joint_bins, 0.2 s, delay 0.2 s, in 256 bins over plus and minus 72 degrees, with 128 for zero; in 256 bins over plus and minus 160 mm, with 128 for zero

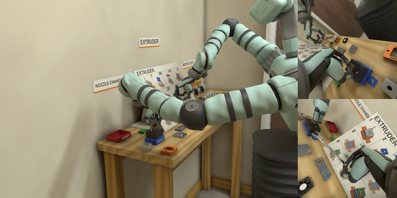R joints 138 66 -122 127 83 -59 108, 502 -138 122, -1 0 -100, 99 10 -1, 0, tips 15 29 91, 15 49 92, 5 29 64. L joints 81 27 -33 57 139 -130 -33, 580 76 66, 0 1 -100, 54 84 0, 0, tips 14 -30 90, 17 -46 92, 6 -37 55. Torso joints 164. Base. Camera 296 1050 404, 29 -93 -22, -96 -29 -4

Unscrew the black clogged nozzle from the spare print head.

127 128 128 128 128 128 128 0 128 128 128 128 128 128 128 128 128 118 134 130 152 98 151 165 0 128 128 128 128 128 128 128 128 128 129 128 128 128
